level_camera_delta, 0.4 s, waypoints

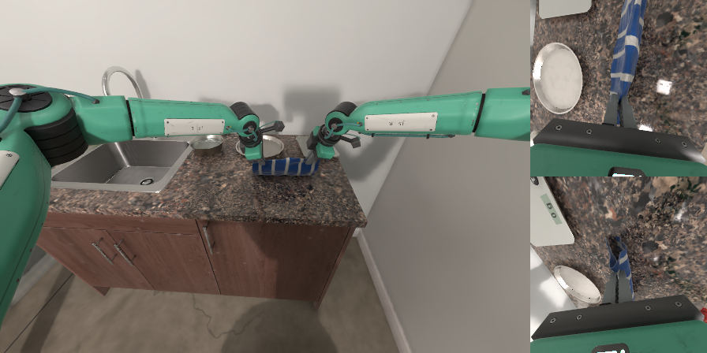R 160 372 585, -24 89 39, 2 40 -92, 2. L -12 371 582, 23 89 40, 2 41 -91, 5. Camera 1381, 0 61 79, 100 0 0

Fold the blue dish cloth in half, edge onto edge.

R501536440519500500502 L502535438518500500499
